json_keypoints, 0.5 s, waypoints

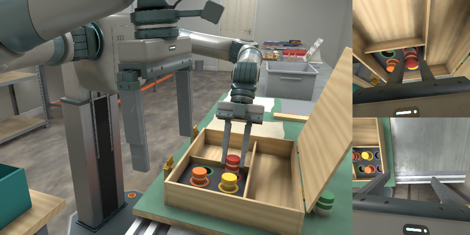R 602 -497 257, 9 0 -100, 0 -100 0, 128. L 624 -182 75, 9 -49 -87, 98 17 0, 39. Base. Camera 809 -829 447, -46 82 -35, 87 50 1
{"right": {"points": [591.2, -497.5, 376.6, 601.2, -423.2, 257.1, 601.8, -571.2, 256.9]}, "left": {"points": [613.3, -122.5, 179.2, 652.5, -176.4, 75.2, 594.8, -186.6, 75.2]}, "base": [0.0, 0.0, 0.000]}

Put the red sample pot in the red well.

{"right": {"points": [589.4, -496.4, 376.6, 601.4, -422.4, 257.2, 601.9, -570.4, 257.3]}, "left": {"points": [614.1, -122.0, 169.0, 651.6, -176.2, 65.0, 597.2, -185.8, 65.1]}, "base": [0.3, -0.6, 0.000]}
